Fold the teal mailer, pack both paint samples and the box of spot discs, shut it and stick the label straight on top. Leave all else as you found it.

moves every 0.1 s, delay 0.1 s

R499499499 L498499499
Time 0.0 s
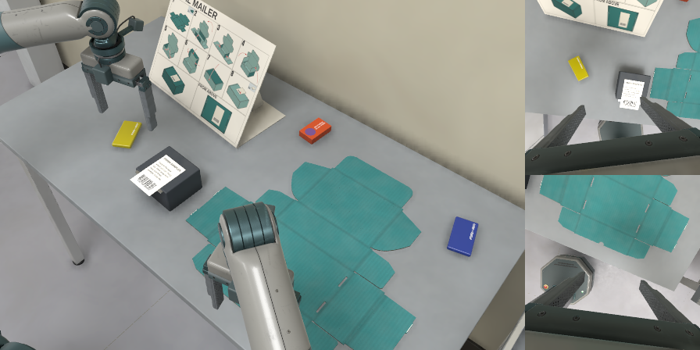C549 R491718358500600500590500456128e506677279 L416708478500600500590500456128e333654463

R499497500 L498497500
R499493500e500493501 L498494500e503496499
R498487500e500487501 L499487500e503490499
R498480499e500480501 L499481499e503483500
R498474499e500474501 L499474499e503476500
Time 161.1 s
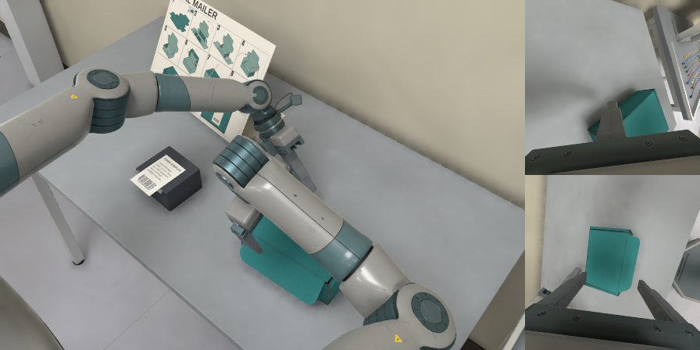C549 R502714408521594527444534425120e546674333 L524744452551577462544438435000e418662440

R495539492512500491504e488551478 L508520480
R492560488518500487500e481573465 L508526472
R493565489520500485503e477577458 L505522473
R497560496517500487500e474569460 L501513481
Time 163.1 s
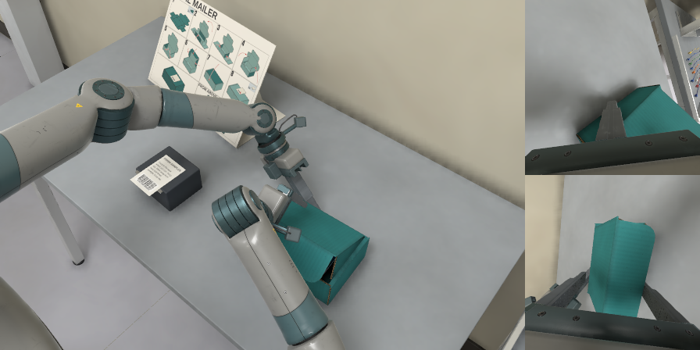C549 R508731415532585542449553432123e525711321 L526753443551577462544438435000e419667438

R510508512481500515485
R508512511484500512500
R507516509488500510500e498485518
R505515505
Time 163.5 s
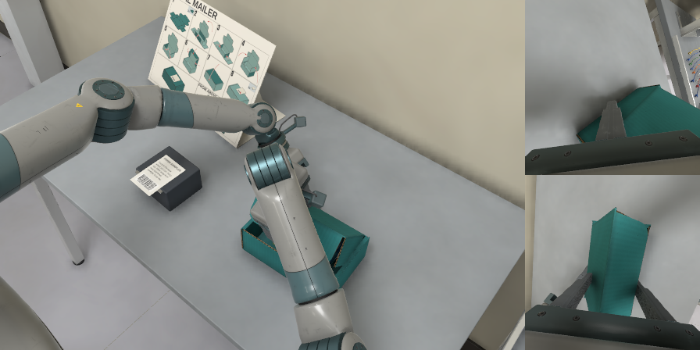C549 R511732420517596524443529423095e523704331 L526753444552577462544438435000e419667438

R502514502
hold
hold
hold
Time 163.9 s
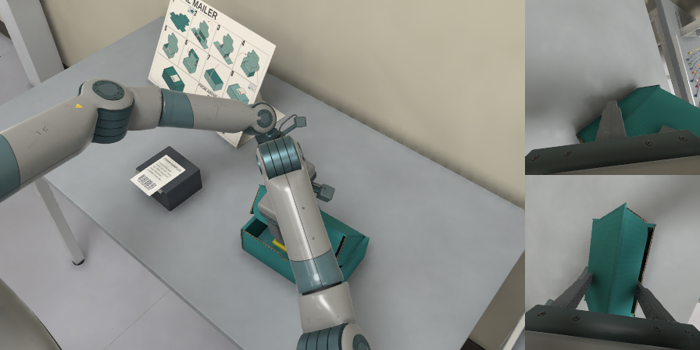C549 R513734422514597520442525423094e523702333 L526753443551577462544438435000e419667438

hold
L493485509
L486471518
L479457524499500502500
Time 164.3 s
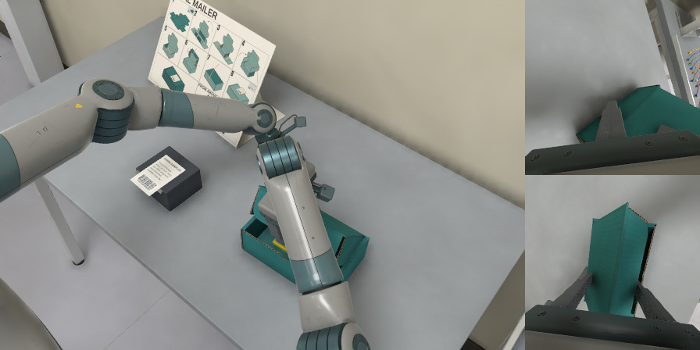C549 R513734422514597520442525422094e523702333 L526752444551577462544438435000e419667438

L475452520496500504500
L474450506491501509500
L474450493487501514500e502470504
L474450481484502518500e511470500
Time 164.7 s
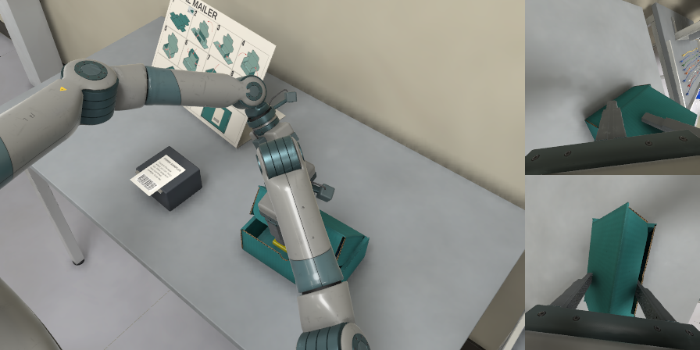C549 R513734422514597520442524422094e523702333 L518738450549577459546437437000e412658443

L473451476482502520500e515472497
L473453473482502520500
L473459472483502519500
L476477473487501514500
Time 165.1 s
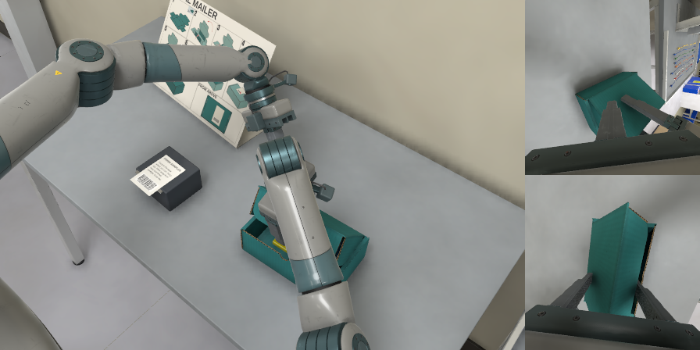C549 R513734422514597520442524422094e523702333 L510723444533576444558437448000e414648444

L479496475
L483509479
L486513482
L489514485e493505503
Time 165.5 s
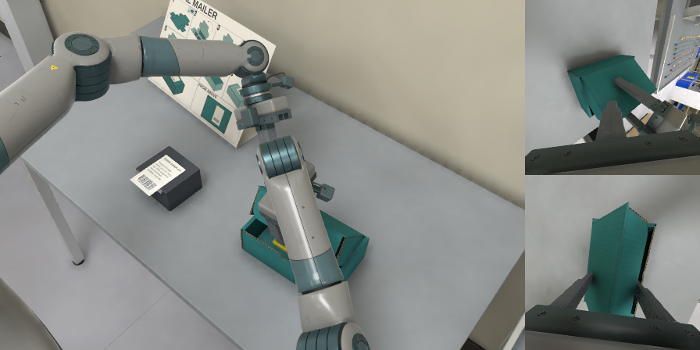C549 R513734422514597520442524422094e523702333 L503718436524573436565439455000e412647445

R499505497 L490515485
L490517485500501501500
R499499497 L490518486
R497496496 L491518487
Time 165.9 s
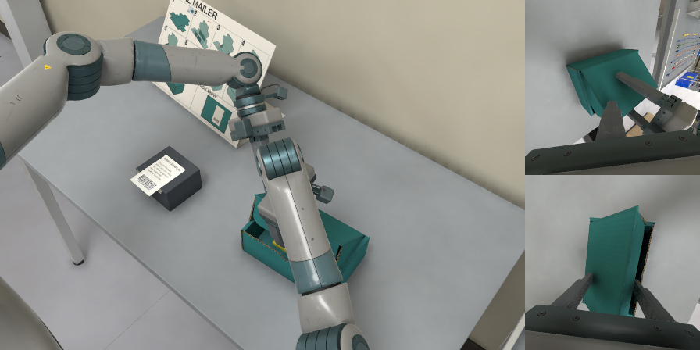C549 R513736422513597518442523422092e523703333 L500723432524572435565439455000e408647446

R497496496 L493515490
L496508494500500500500
L498503496
R500499498
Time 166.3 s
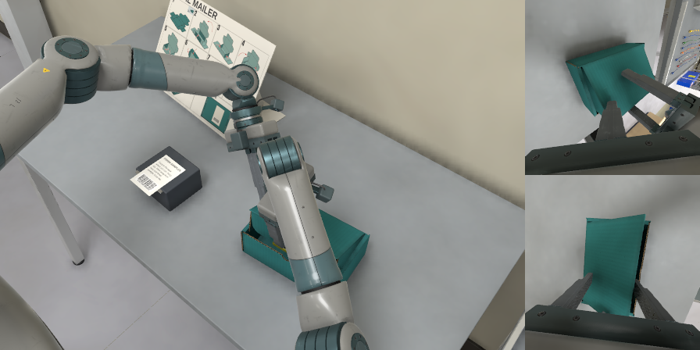C549 R512735421513598517442521422092e523703333 L498728429523573435565439455000e406650447

hold
hold
L500499498
R500499499
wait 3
R499499497 L499503497
